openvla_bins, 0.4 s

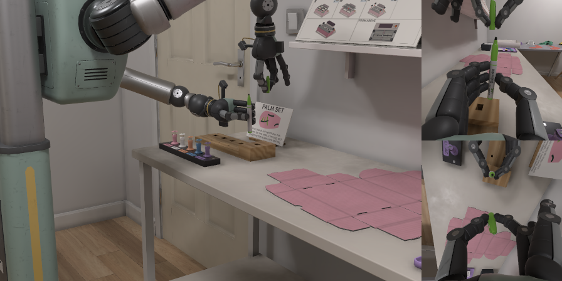R 165 -159 1593, 7 95 30, 61 -28 74, 5, tips 0 -12 144, 23 89 140, 0 10 145, -23 78 145. L 115 -77 1675, 65 18 -74, -76 22 -62, 6, tips 0 13 144, 23 -11 146, 0 -11 146, -23 -11 146. Base. Camera 448, -1 -97 -23

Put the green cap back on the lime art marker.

99 133 168 128 156 135 0 128 128 128 128 128 128 128 128 128 128 128 128 131 156 134 119 123 133 0 128 128 128 128 128 128 128 128 128 128 128 128 128 128 128
